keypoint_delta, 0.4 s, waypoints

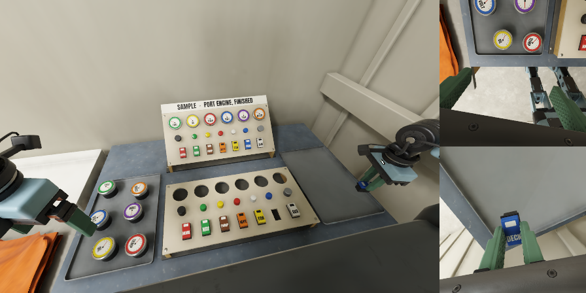R 492 465 310, 1 100 1, 9 -1 100, 22. L -294 310 114, 1 100 -1, 100 -1 -4, 110. Base. Head -11 44. Camera 1430, 0 69 72, 100 0 0

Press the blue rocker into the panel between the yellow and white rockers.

R389482472488499516509500482 L500500500 E500500
